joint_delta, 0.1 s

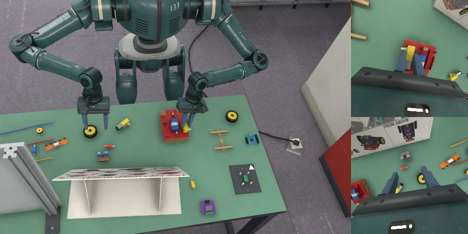R joints 64 64 -66 122 -116 87 60, 445 -273 157, 32 -3 -95, -10 -100 0, 61. L joints 53 40 -73 119 -135 81 77, 422 92 67, 34 -18 -93, 0 -98 19, 18. Torso joints 451. Base. Camera 1108 -184 1194, -53 17 -83, 17 98 9

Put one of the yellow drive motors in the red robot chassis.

L498503500497499495496482 B500500500
